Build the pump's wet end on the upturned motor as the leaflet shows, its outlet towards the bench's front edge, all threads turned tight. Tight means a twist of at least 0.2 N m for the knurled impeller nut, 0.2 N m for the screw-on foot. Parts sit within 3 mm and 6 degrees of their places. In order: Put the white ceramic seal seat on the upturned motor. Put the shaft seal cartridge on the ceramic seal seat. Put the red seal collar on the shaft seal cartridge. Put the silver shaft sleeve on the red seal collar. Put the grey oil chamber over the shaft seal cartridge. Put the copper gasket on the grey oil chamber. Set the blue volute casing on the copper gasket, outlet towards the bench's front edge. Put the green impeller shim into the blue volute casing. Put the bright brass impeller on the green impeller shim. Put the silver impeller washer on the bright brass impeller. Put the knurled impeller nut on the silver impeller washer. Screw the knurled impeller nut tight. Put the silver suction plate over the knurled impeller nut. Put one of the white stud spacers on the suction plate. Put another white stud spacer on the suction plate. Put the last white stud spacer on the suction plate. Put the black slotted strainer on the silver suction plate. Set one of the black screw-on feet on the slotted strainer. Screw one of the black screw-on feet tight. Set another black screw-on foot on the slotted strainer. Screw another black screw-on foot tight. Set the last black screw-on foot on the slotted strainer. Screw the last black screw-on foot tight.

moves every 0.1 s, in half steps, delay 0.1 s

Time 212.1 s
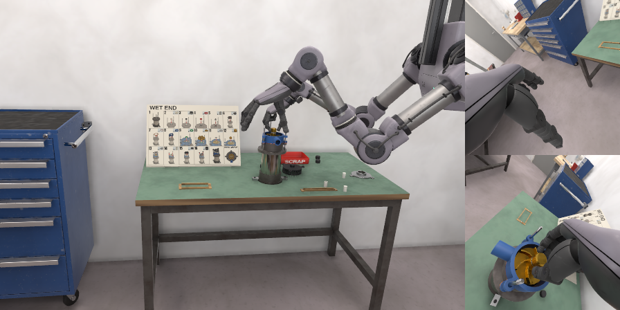C518 R552598668501600502401501485028t515526624i522568625m505568625r489540565l473538559e644575641 L524560508500600500598500479096t515512623i526395624m505394625r484394622l460398603e602570503

R499496503496388500500
R501496502496406500500t500501500i500499500m500501500
R503498501497432499500t501504499i500498499m500500499r500500499
R502498499499484498500t501508497i500495498m500498498r500500497l500500497
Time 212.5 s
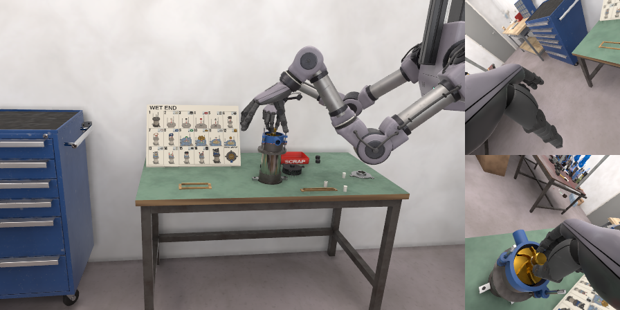C518 R552598668500600501438500421022t515529625i522566626m505565625r489540566l473538559e632561648 L523560508500600500598500479096t515512623i526395624m505394625r484394622l460398603e602570503

R500500500499536498500t501510497m500496498
R502500499500578500500r500500497
R499500498500604500500t501509498i500494499m500496499r500500497l500500498
R499500498500614500500l500500498
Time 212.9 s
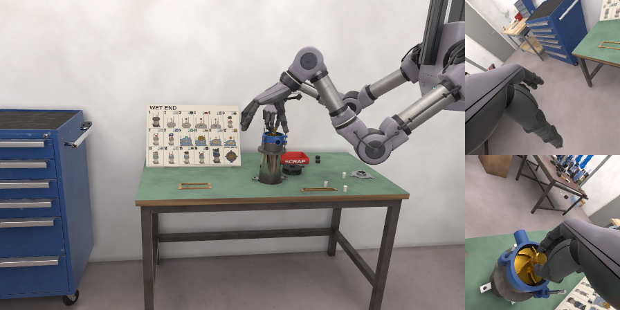C518 R552598668501600500428501431020t515531624i522566625m505565624r489540563l473538556e635564648 L524560508500600500598500479096t515512623i526395624m505394625r484394622l460398603e602570503

R499500498500614500500r500500497l500500498
R499500498501616502500r500501497l500501498
R497500499501616502500
R497500499500616500500r500501497l500501498
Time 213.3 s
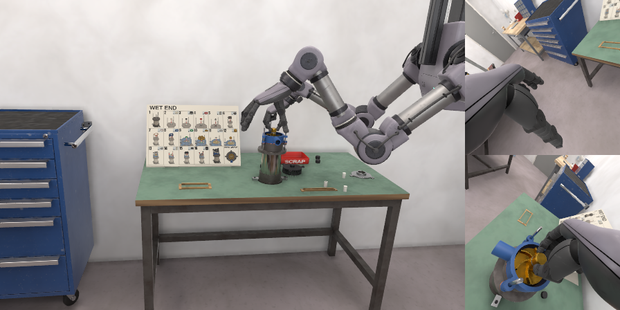C518 R552598668500600500400501504020t515530624i522565625m505565624r489540559l473538554e645577638 L524560508500600500598500479096t515512623i526395624m505394625r484394622l460398603e602570503

R496500500502614499500
R496500500502614499500
R496500502501616497500t502510497r500501499l500501499
R496500502501614497500
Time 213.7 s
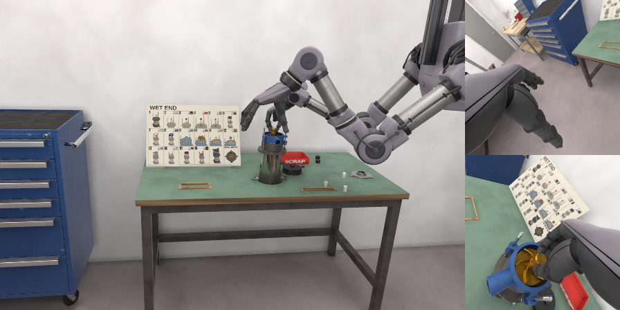C518 R551598667499600499443500582019t514530624i522565625m505564624r488541556l473539552e635578618 L524560508500600500598500479096t515512623i526395624m505394625r484394622l460398603e602570503

R496500502501616497500
R496500502501614497500
R496500502501612497500
R499498503501596497500
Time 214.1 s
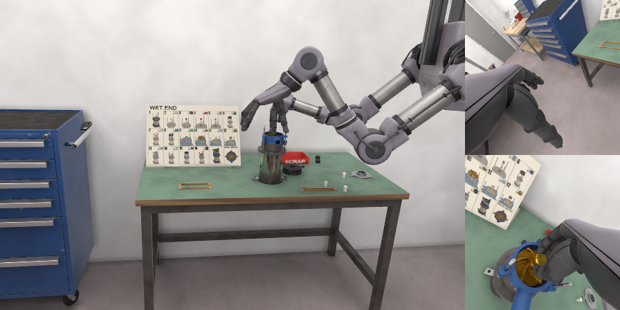C518 R551598668499600499510501599019t514529624i522564625m505564624r488542556l472540551e623569615 L524560508500600500598500479096t515512623i526395624m505394625r484394622l460398603e602570503

R501498502501574497500
R501498502499540498500
R501498502498516496500
hold
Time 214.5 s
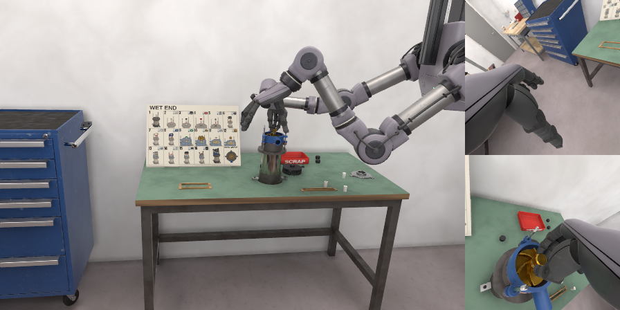C518 R551598668499600501559500581020t513530624i522564625m505564624r488542556l472540551e612554617 L524560508500600500598500479096t515512623i526395624m505394625r484394622l460398603e602570503

R499498503499500498500
Rt503508498i500497499m500498499
R501500502500498500500t501503500i500499500m500499500
R499500503500492500500t500499500i500501500m500501500
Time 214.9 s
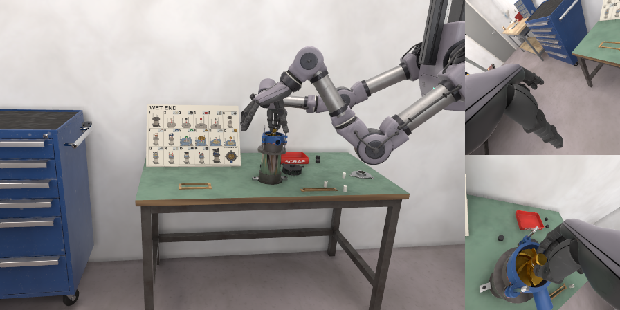C518 R551598668500600500560500580020t514529624i522564625m505564624r488542556l472540551e612553618 L524560508500600500598500479096t515512623i526395624m505394625r484394622l460398603e602570503

R498500501499472498500
R500500500499448498500i500501500m500501500
R501502497499420498500t500500499i500502500m500501500
R503502496498400501500t500499500i500502500m500502500
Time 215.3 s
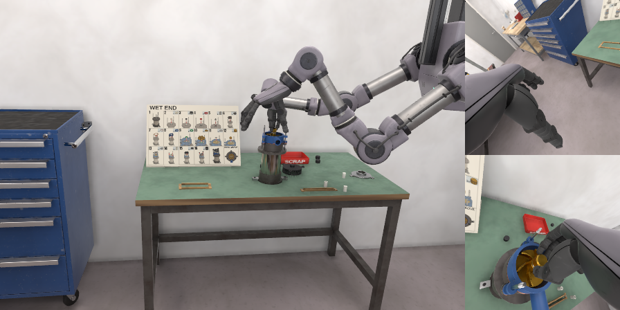C518 R551598668500600500544500590023t514527624i522565625m505565624r488542556l472540551e616559616 L523560508500600500598500479096t515512623i526395624m505394625r484394622l460398603e602570503

R504502498500386500500t500499500m500501500
R504500500500384500500
R502500499500386500500i500501500r500499503l500499502
R500500500498386501500t501499500m500501500r500499505l500499504
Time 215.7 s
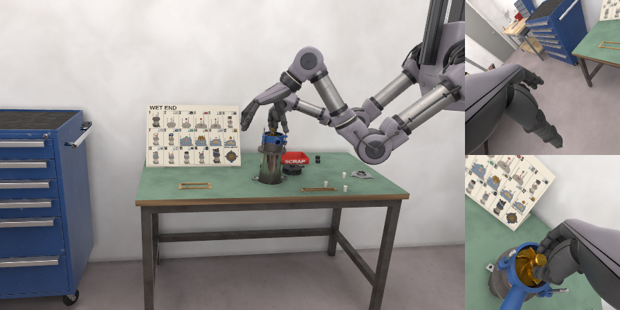C518 R551598668501600500470500595025t514526624i522567625m505567624r488542556l472540551e631575616 L524560508500600500598500479096t515512623i526395624m505394625r484394622l460398603e602570503

R502500499498384501500i500501500m500501501r500498506l501498505
R503500501498384501500i500501500r500499506l500499505
R500500500498384501500r500499505l500499504
R500500500498384501500
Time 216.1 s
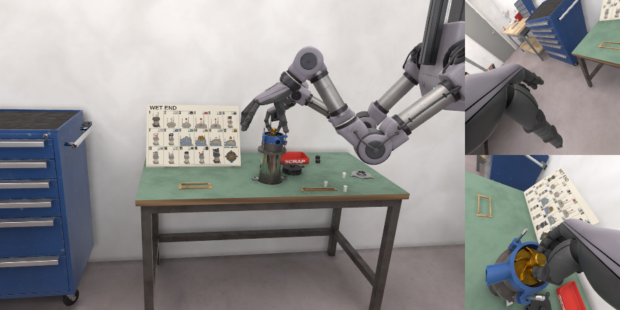C518 R552598668501600501411501545027t515526624i522568625m505568625r489540562l473538557e642580628 L524560508500600500598500479096t515512623i526395624m505394625r484394622l460398603e602570503

R501498502496384502500m500501500r500500502
R501498502496384500500t500501500i500498500m500498500l500500501
R501498502496386500500t500504500i500495500m500495500
R498498501496390500500
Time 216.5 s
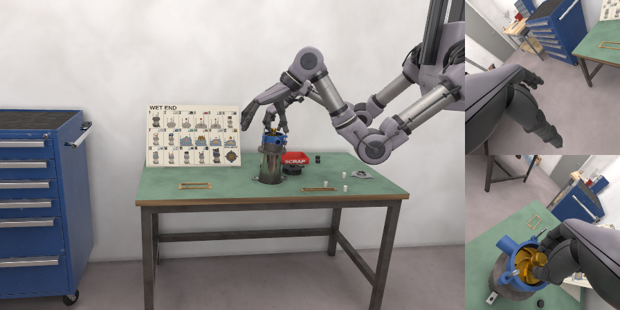C518 R552598668501600502406501466027t515526624i522568625m505568625r489540566l473538559e643572644 L524560508500600500598500479096t515512623i526395624m505394625r484394622l460398603e602570503

R501498502496404500500t500504500i500500499
R501498502497432499500t501500500i500498499m500499499
R502498499498484501500t501504499i500496499m500497499r500500499l500500499
R502500499500536500500t501507498i499493499m500495498r500500497l500500497
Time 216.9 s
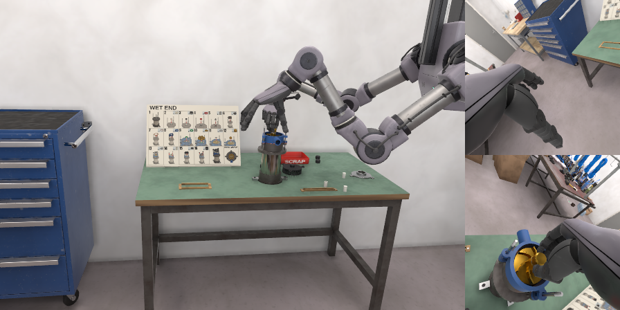C518 R551598668500600500447500415022t515529624i522567625m505564626r489540566l473538560e629558648 L523560508500600500598500479096t515512623i526395624m505394625r484394622l460398603e602570503

R504502498499578498500t500506499i500496500m500497499
R502502499499604498500t501507498i500496499m500496498r500500497
R502502499500614500500t501508498i500496499r500500497l500500498
R501502497501616502500i500495498m500495498l500500498
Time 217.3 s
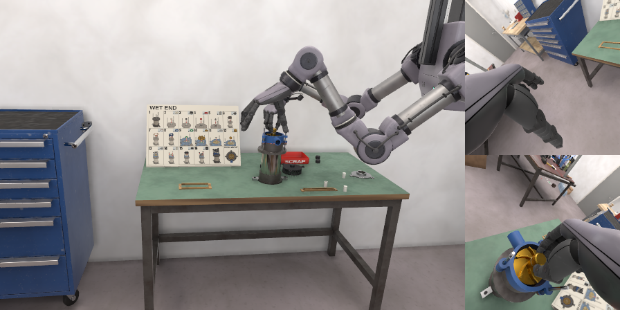C518 R551598668501600500416501446020t515530624i522565625m505564625r489540563l473538557e639568647 L523560508500600500598500479096t515512623i526395624m505394625r484394622l460398603e602570503

R499502498501616502500r500500497l500500498
R499502498500616500500t502508498r500501497l500500498
R497500499500618500500l500501498
R497500499502620499500m500496499r500501497l500501498
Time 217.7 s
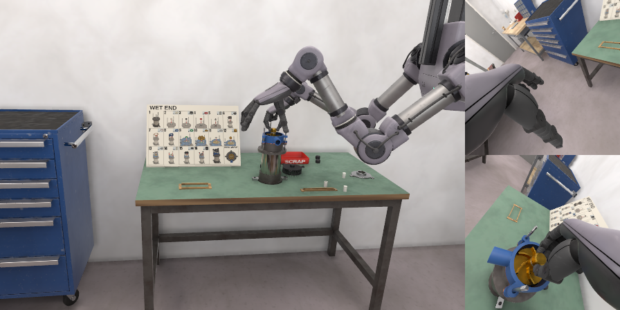C518 R552598668500600499403500523019t515530624i522565625m505563625r489541559l473538554e644579634 L524560508500600500598500479096t515512623i526395624m505394625r484394622l460398603e602570503

R497500499502616499500
R497500499502616499500r500501498l500501498
R497500499502618499500
R496500500502618499500
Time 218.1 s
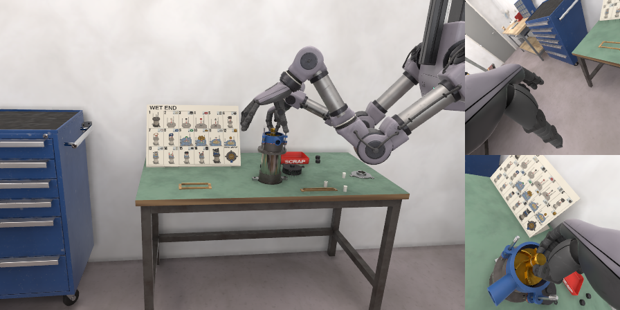C518 R551598668500600499451501587019t515529624i522564625m505563625r488542556l473539552e635577618 L524560508500600500598500479096t515512623i526395624m505394625r484394622l460398603e602570503

R496500500504618498500
R496500502504614498500
R496500502502594499500
R498500501502572499500
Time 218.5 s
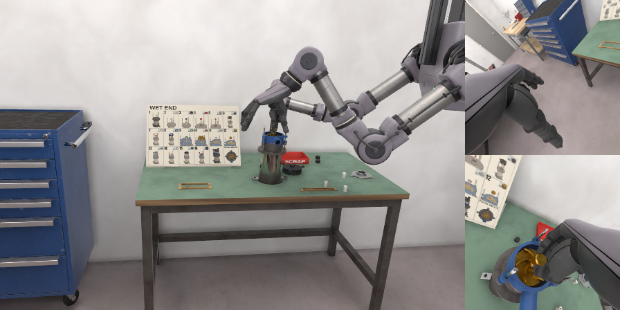C518 R551598668500600499530500595019t514529624i522564624m505563625r488542556l472539551e619564616 L524560508500600500598500479096t515512623i526395624m505394625r484394622l460398603e602570503

R498498501500542500500
hold
R499500503500504500500t504510498i500497500r500501500l500501500
hold
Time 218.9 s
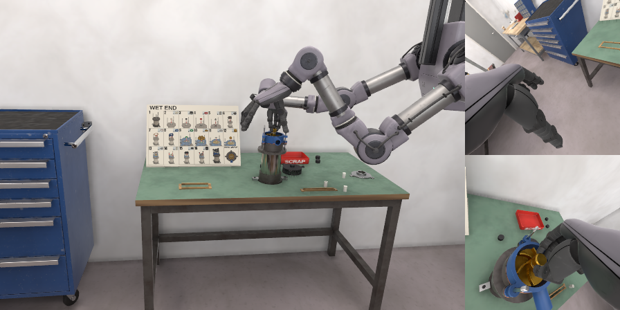C518 R551598668500600500560500580020t514529624i522564624m505563625r488542556l472539551e612553618 L524560508500600500598500479096t515512623i526395624m505394625r484394622l460398603e602570503

hold
R498500501501498502500t502507498i500497499m500497499
R498500501501492502500t501502500i500499500m500499500
R498500501500472500500t500499500i500501500m500501500
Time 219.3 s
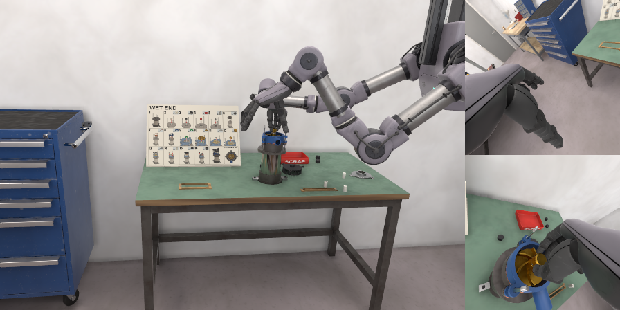C518 R551598668500600500560500580020t515529624i522564625m505563625r488543556l472540551e612553618 L524560508500600500598500479096t515512623i526395624m505394625r484394622l460398603e602570503

R498500501500448500500
R498502501500420500500t500499500i500501500m500501500
R500502500500398500500i500501500m500501500
R504500498500388500500t500498500i500502500m500502500
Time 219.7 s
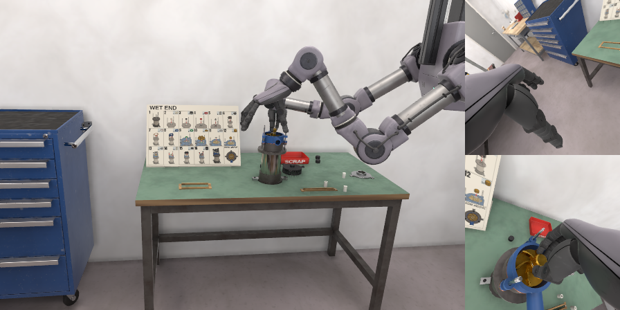C518 R551598668500600500529500596023t515527624i522565625m505565625r488543556l472540551e619564616 L523560508500600500598500479096t515512623i526395624m505394625r484394622l460398603e601570503

R504500498501386502500
R502500499501384502500r500499501l500499501
R500500500500386500500i500501500m500502500r500498505l500499504
R501498502498384501500i500501500r500497507l501498505
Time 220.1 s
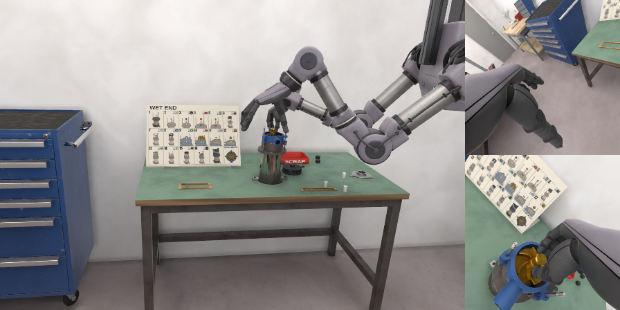C518 R551598667501600500452500588026t515525624i522567625m505567625r488543556l472540551e634577617 L524560508500600500598500479096t515512623i526395624m505394625r484394622l460398603e602570503

R501498502498386501500r500498507l501498506
R503500501498384501500r500499505l500499504
R500500500496386502500r500500503l500500503
R501500502496384500500r500500502
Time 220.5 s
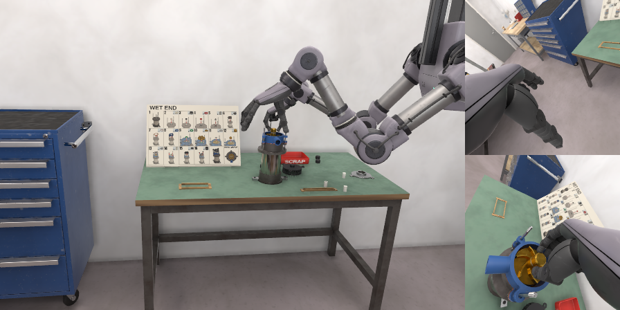C518 R552598668501600502401501515028t515525624i522568625m505568625r489540564l473538558e645578637 L524560508500600500598500479096t515512623i526395624m505394625r484394622l460398603e602570503

R501498502496388500500t500501500i500499500m500498500l500500501
R501498502496384500500t500505500i500495500m500495500
R499498503496388500500m500495500
R499496503497406499500t500504500i500499500
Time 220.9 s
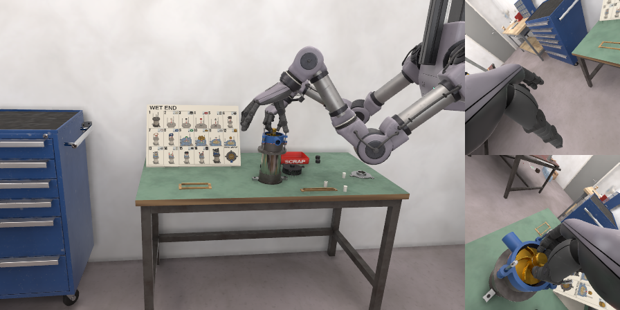C518 R552598668500600501420501439023t515528624i522566625m505566626r489540566l473538559e636565648 L524560508500600500598500479096t515512623i526395624m505394625r484394622l460398603e602570503

R500496500497432499500i500498499m500499499
R502498499498484501500t501506498i500496498m500498498r500500498l500500498
R502500499500536500500t501509497i500494498m500496498r500500497
R502502499502578499500t501508498i500496499m500497499l500500497
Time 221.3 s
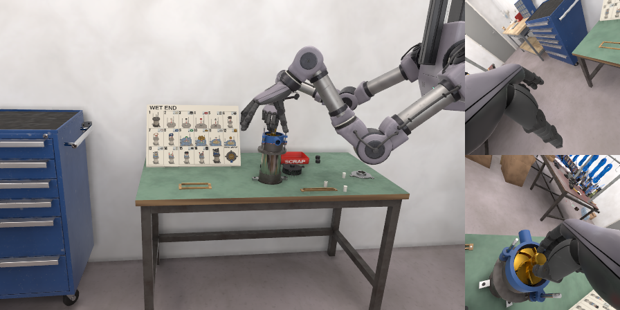C518 R551598668500600500447500415021t515529624i522566625m505564625r489540566l473538559e629558648 L523560508500600500598500479096t515512623i526395624m505394625r484394622l460398603e602570503

R502502499500604500500t501508498i500495499m500495499r500500497
R502500499498616501500t502509498i500494499r500500497l500500498
R499500498498614501500l500500498
R499502498500616500500r500500497l500500498
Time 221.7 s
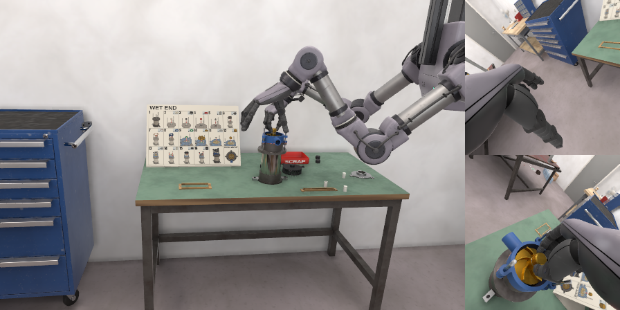C518 R552598668500600500407500464020t514530624i522565625m505564625r489540561l473538556e643572645 L524560508500600500598500479096t515512623i526395624m505394625r484394622l460398603e602570503

R499502498501614502500l500500498
R497502499502616499500
R497500499502618499500t501510497r500501498l500501498
R497500499502618499500
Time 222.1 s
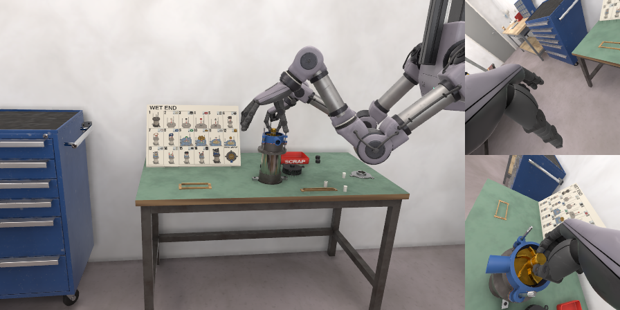C518 R552598668500600499410500543019t515530624i522565625m505563625r489540559l473538554e643580629 L524560508500600500598500479096t515512623i526395624m505394625r484394622l460398603e602570503

R497500499502616499500
R497502499502616499500i500496499r500501499l500501499
R496500500501616497500
R496500502501614497500
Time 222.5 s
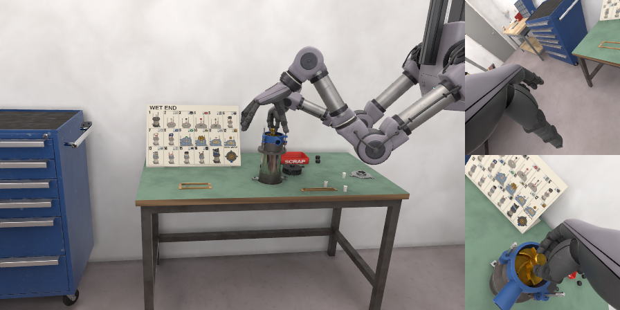C518 R551598668499600499471501596019t514529624i522564625m505563625r488541557l473539552e631575616 L524560508500600500598500479096t515512623i526395624m505394625r484394622l460398603e602570503

R496500502501614497500r500501499l500501499
R498500501504596498500
R498500501502574499500
R499498503502542499500t504511497
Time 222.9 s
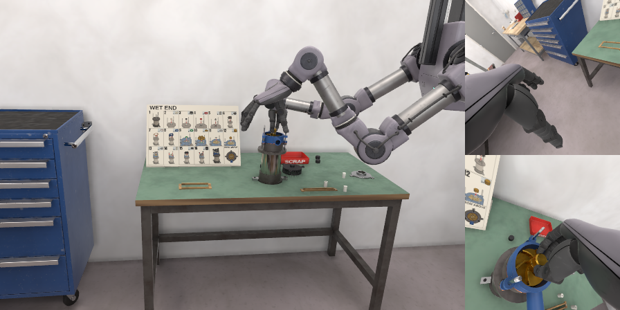C518 R551598668500600500550500587019t513529624i522564625m505563625r488543556l472540551e613556617 L524560508500600500598500479096t515512623i526395624m505394625r484394622l460398603e602570503

R499498503499516498500
hold
hold
R499500503500498500500t503508498i500497499m500497499
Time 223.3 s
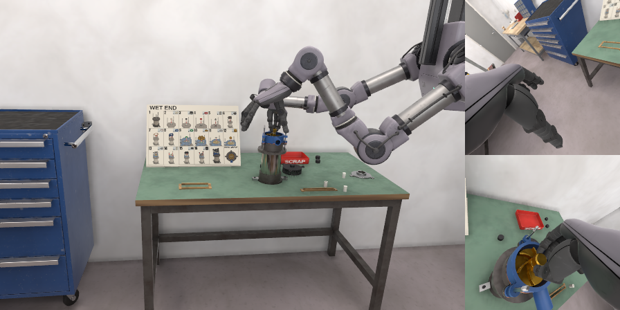C518 R551598668500600500560500580019t514529624i522564625m505563625r488543556l472540551e612553618 L524560508500600500598500479096t515512623i526395624m505394625r484394622l460398603e602570503

R498500501500492500500t501503500i500499500m500499500
R498500501500474500500t500499500i500501500m500501500
R498500501500452500500
R500500500500424500500t500499500i500501500m500501500
